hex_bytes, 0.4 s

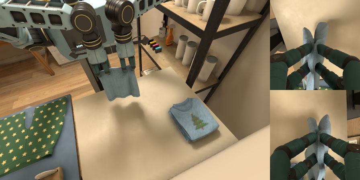R -159 370 391, 0 100 0, -22 0 98, 1, tips 20 -3 131, 19 13 131, -19 18 129, -19 0 129. L -57 370 415, -1 100 0, 22 0 -98, 2, tips 18 8 130, 19 -10 131, -19 -12 132, -19 6 131. Base. Camera 643, -6 78 62, 100 7 0

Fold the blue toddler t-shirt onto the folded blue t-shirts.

7E57EB7E78097EB75BFFF8008008008008008008008008008008008008197D37E97FE7FC75BFFF800800800800800800800800800800800800800800800
